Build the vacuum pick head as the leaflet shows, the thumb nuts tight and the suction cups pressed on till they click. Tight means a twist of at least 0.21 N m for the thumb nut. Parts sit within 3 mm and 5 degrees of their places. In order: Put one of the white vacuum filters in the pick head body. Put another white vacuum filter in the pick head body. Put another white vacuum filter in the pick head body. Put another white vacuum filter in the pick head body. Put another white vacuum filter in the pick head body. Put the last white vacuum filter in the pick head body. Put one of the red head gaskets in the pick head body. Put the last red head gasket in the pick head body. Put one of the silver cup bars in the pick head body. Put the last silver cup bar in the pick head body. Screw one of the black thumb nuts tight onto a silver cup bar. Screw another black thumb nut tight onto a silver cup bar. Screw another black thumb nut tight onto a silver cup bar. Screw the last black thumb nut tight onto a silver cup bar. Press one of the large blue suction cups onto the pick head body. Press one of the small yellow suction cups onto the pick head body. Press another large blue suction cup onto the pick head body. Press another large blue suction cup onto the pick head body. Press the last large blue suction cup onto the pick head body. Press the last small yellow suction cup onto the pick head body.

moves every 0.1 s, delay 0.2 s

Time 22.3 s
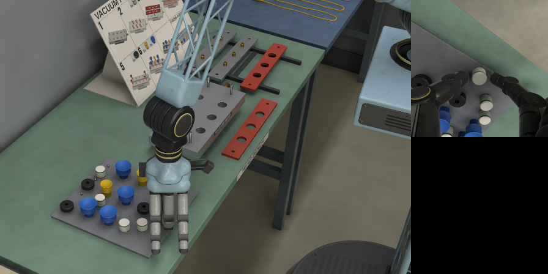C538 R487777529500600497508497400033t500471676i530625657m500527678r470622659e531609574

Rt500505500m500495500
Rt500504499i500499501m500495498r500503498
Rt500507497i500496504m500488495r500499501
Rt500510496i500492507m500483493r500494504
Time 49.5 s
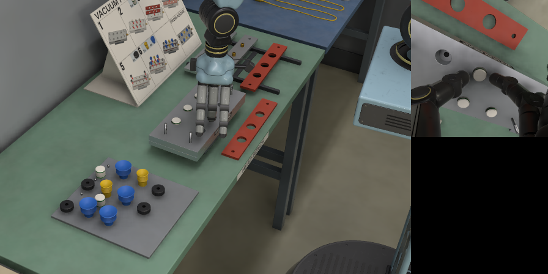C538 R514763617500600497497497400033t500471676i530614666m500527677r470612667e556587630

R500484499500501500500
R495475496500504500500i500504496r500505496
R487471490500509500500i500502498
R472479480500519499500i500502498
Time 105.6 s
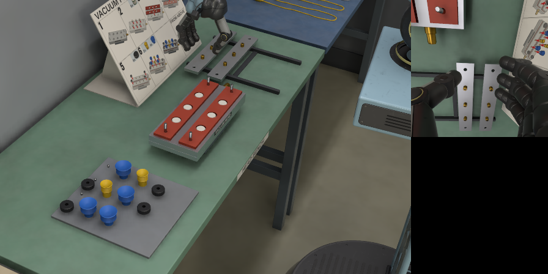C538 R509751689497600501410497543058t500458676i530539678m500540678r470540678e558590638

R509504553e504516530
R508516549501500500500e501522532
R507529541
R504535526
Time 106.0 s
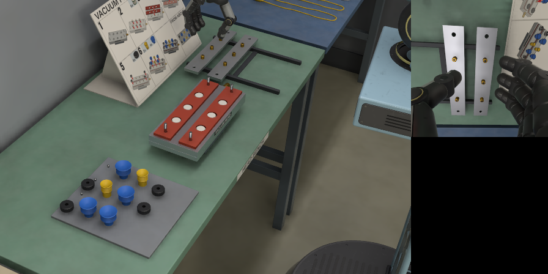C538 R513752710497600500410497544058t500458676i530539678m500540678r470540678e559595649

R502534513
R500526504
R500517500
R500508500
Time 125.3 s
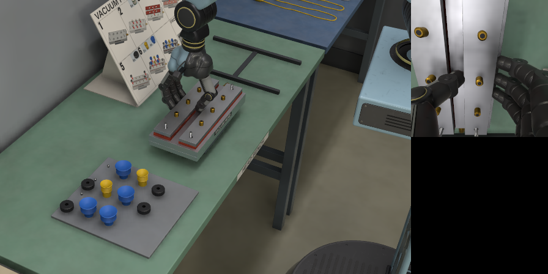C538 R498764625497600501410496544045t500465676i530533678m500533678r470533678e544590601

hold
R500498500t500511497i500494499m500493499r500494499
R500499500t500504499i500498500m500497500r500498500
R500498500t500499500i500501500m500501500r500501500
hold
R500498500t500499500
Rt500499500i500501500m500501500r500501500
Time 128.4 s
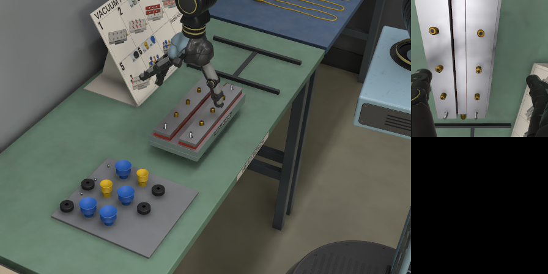C538 R498754625497600501410496544153t500408676i530624658m500591678r470624658e550583598

R496498484500495499500t500510500i500505496m500490500
R494500479500493499500t500510500m500490500
R493500474500490500500t500508500m500490500
R493500470500488500500t500507500m500489500
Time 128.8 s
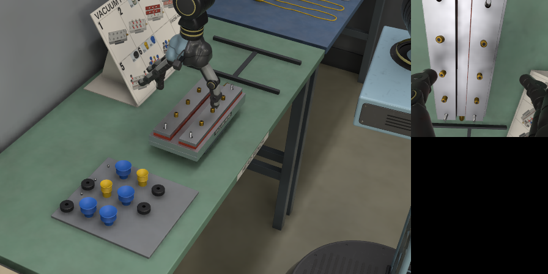C538 R496752620497600502408497538136t500419676i530620661m500577678r470625657e551583595

R492500470500487500500t500506500m500489500
R492500470500486500500t500507499m500489500
R492500471499486499500t500507499m500489500
R493500470499485499500t500508500m500489500
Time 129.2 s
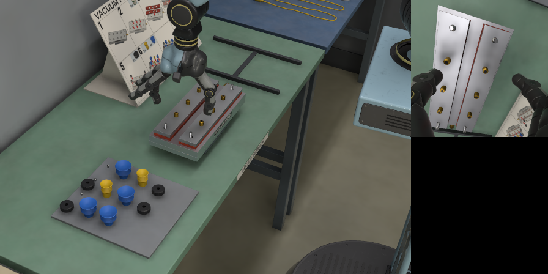C538 R493753607497600502402497520114t500427677i530623658m500564678r470625657e550583589

R492500471500484500500t500508500m500489500
R492499471500483500500t500509500m500489500
R493499470500482500500t500509500m500488500
R493500471500482500500t500510500m500488500
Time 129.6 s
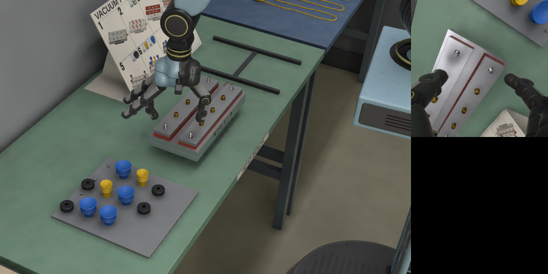C538 R489753594498600501400498496092t500436676i530623658m500551678r470625657e550584585

R492500470499482500500t500509500m500489500
R492500471499482499500t500509500m500495500
R493500472500482499500t500509500m500496500
R492500471500482500500t500510500m500498500e497504487
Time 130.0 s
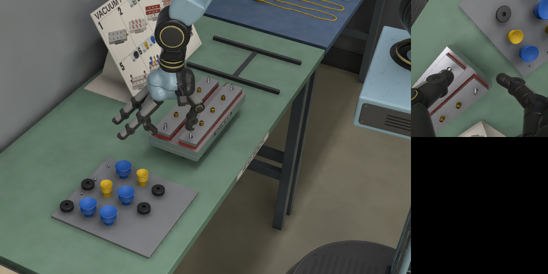C538 R486752581498600500405498469068t500446676i530623658m500537678r470625657e549585581

R493500470500482500500t500511500e497505488
R492500470500482500500t500501499m500497499e497505491
R492500471500483500500t500504499i500499500m500491498r500498502
R493500471500483500500t500503500i500502498m500501500r500499500
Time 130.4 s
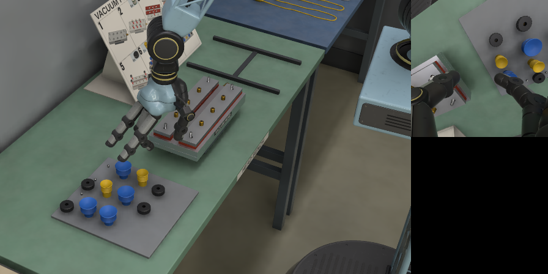C538 R482753568499600500417499444055t500457676i530623658m500535678r470625657e547587576

R493500471500483500500t500505500m500503501
R492501471500484500500t500505500r500501499
R492501471500485500500t500503500i500503498m500495499r500503497
R493504470500485500500i500504497m500501500r500505496
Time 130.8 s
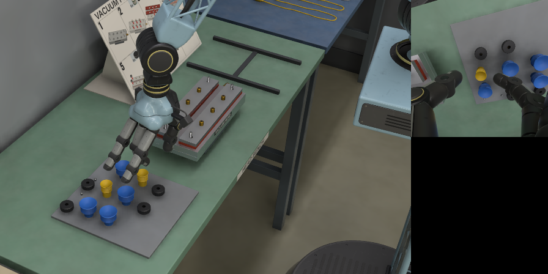C538 R479753555499600500435500424051t500460676i530622660m500534678r470620661e546590572

R493509472500486500500i500502498
R493516477500487500500r500505496
R495522481499488500500
R497524487499490500500i500502498r500502498
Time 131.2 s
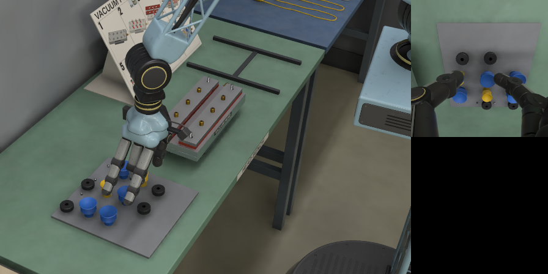C538 R475755543500600501453500412049t500462676i530624658m500534678r470622659e543594568

R499522493500492500500
R500517497500494501500
R500511499500497501500
R500506500
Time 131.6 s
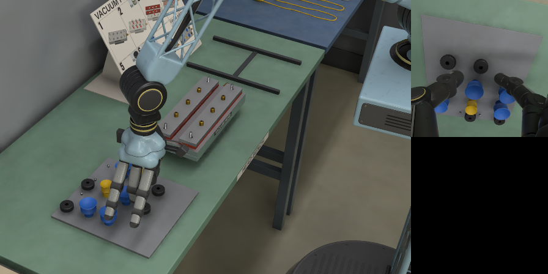C538 R474766538501600501467501406050t500462676i530622659m500535678r470625657e537603565

hold
hold
hold
R500500501500499500500
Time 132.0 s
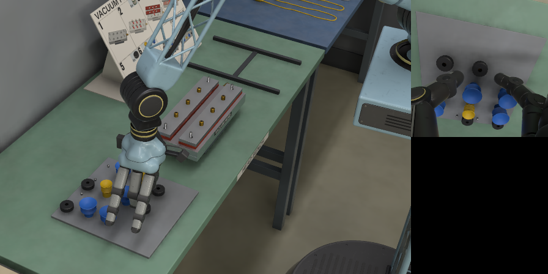C538 R474768537500600501468501405050t500462676i530622659m500535678r470625657e536605565

hold
R500502500t500503500i500502498m500496500
R499506499t500505500
R499511499499500500500t500501500m500498500
R498515500t500506499i500501499m500492498r500497503
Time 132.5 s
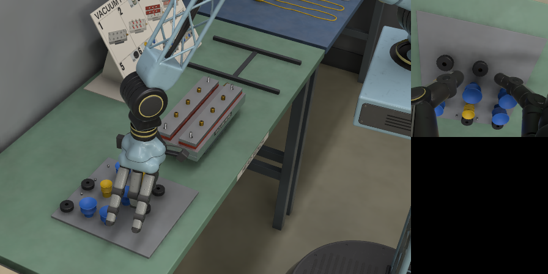C538 R474768538500600501469501405049t500463676i530622659m500534678r470625657e535605565

R499517501t500502500i500503497m500499500r500499500
R500516500t500505499i500502498m500493498r500498502
R500512500t500500501i500505496m500502501r500501499
R501508500r500504496
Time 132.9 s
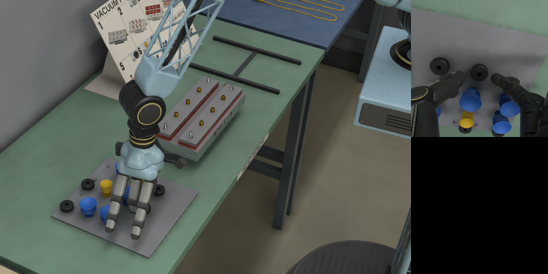C538 R473774537500600500469500405038t500467675i530621660m500528677r470624658e532610565

R500504500i500504497r500503497
R500501500r500503497
Rm500501500
Rr500504496
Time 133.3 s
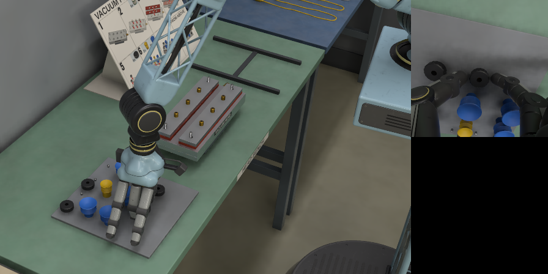C538 R473778537500600500469500405039t500468676i530625656m500530678r470622660e531612564

R500501500t500499500
Rt500504500m500496500r500503497
Rt500505500m500495500
Rm500495500
Rt500505500m500495500
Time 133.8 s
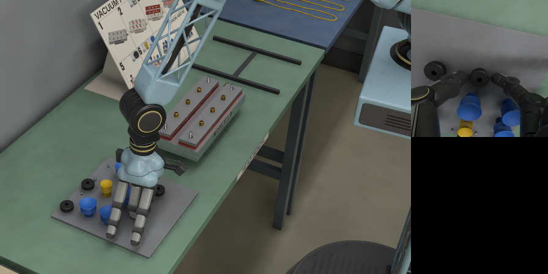C538 R473778537500600500469500405037t500468676i530624658m500529678r470622660e531612564

Rt500505500m500495500
Rt500502500m500499500
Rt500505499i500499500m500493498r500502498
Rt500509497i500496503m500487495r500499501
Rt500512495i500492506m500482493r500495504
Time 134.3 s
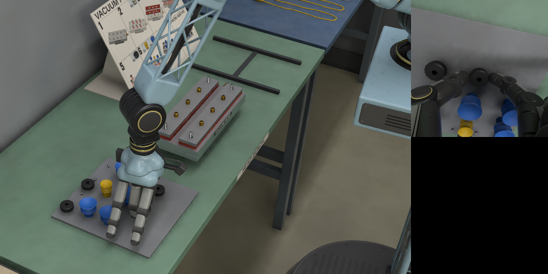C538 R473778538500600500469500405030t500472676i530624658m500525679r470621660e531612564

Rt500512496i500493505m500484494r500492506
Rt500512496i500495503m500483494r500492506
Ri500498501r500492506
Ri500501499r500492505
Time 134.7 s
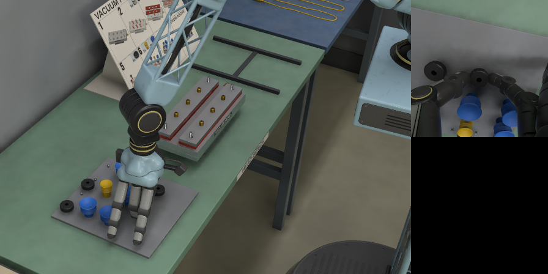C538 R473778537500600500469500405026t500473675i530609669m500523678r470614666e531613564

Ri500503498r500495503
hold
R500497500r500496502
R500490500
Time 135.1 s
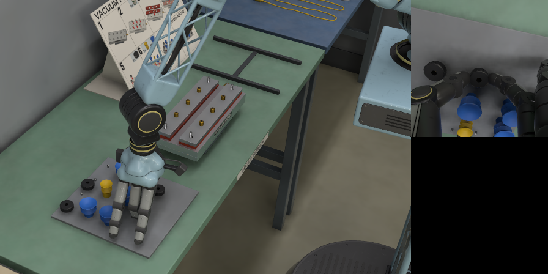C538 R473778537500600500469500405026t500474675i530604673m500523678r470606671e531613564

R500478500i500503498r500495503
R501466500r500495502
R504458507500498500500e519469508
R509454518500496500500
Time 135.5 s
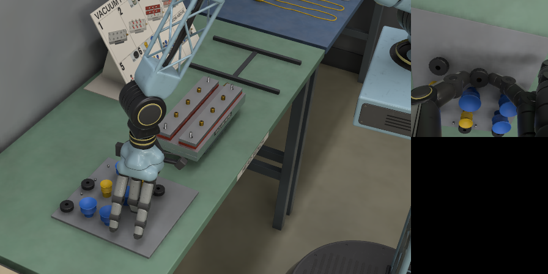C538 R473772537500600500469500405026t500474675i530605673m500523678r470602674e533609565

R515461532500494499500r500496502
R521474544500493499500
R525487551500493499500
R526495553500492499500
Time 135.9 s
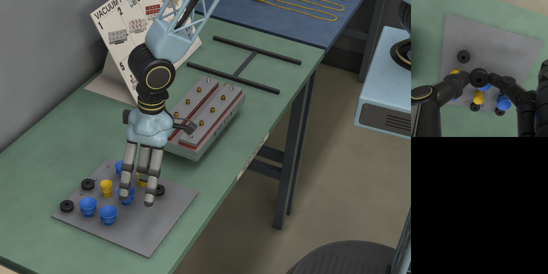C538 R478754547499600500476500403026t500474675i530605673m500523678r470597675e542594572

R526499554500491500500
R526500553501491500500
R527500553501490499500
R527500553500490499500
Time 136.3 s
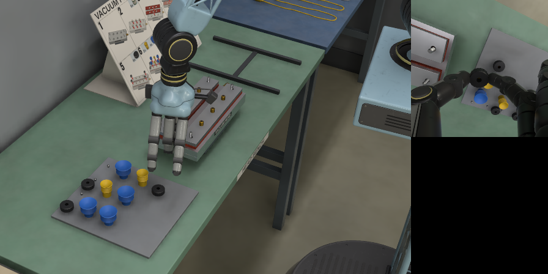C538 R490752570499600499489499401026t500474675i530604673m500523678r470595677e548586588

R527500553500490499500
R526500553500490500500
R526500552500490500500
R526500552500491500500e516494532
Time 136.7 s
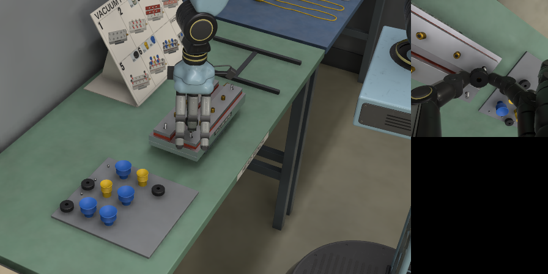C538 R503752596500600500506500400026t500474675i530605673m500523678r470595677e556580607

R527500553500491499500
R526499553501491499500
R526500553501492500500
R526500552500493500500
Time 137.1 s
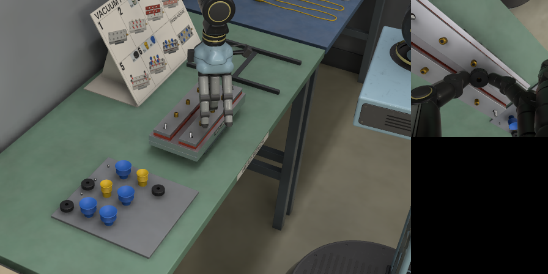C538 R514752616500600499519499402026t500474675i530605673m500523678r470595677e561578619

R525500548500494500500
R521500542500496500500
R515502531501497499500
R509505518
